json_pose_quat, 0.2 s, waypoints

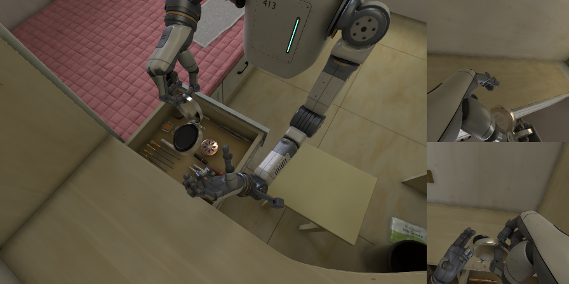R 436 -37 1050, 29 49 -83, 95 -23 19, 0, tips 17 38 106, 20 52 107, 7 45 63, -10 42 56, -22 42 51. L 497 54 960, -22 -49 84, -97 21 -14, 92, tips 15 6 125, 24 -100 125, 7 -101 126, -10 -40 66, -22 -39 60. Camera 596 163 1398, -31 -27 -91, -56 82 -6
{"right": {"position": [0.436, -0.037, 1.050], "rotation": [0.099, -0.735, -0.611, -0.278], "gripper": 0.000, "thumb": [0.017, 0.038, 0.106], "index": [0.020, 0.052, 0.107], "middle": [0.007, 0.045, 0.063], "ring": [-0.010, 0.042, 0.056], "little": [-0.022, 0.042, 0.051]}, "left": {"position": [0.497, 0.054, 0.960], "rotation": [0.734, 0.122, -0.255, 0.618], "gripper": 0.092, "thumb": [0.015, 0.006, 0.125], "index": [0.024, -0.100, 0.125], "middle": [0.007, -0.101, 0.126], "ring": [-0.010, -0.040, 0.066], "little": [-0.022, -0.039, 0.060]}}

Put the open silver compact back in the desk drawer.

{"right": {"position": [0.437, -0.038, 1.050], "rotation": [0.085, -0.733, -0.624, -0.259], "thumb": [0.020, 0.049, 0.100], "index": [0.021, 0.043, 0.101], "middle": [0.007, 0.046, 0.063], "ring": [-0.010, 0.043, 0.056], "little": [-0.021, 0.041, 0.051]}, "left": {"position": [0.494, 0.076, 0.960], "rotation": [0.732, 0.126, -0.258, 0.618], "middle": [0.006, -0.100, 0.125], "ring": [-0.010, -0.041, 0.065]}}
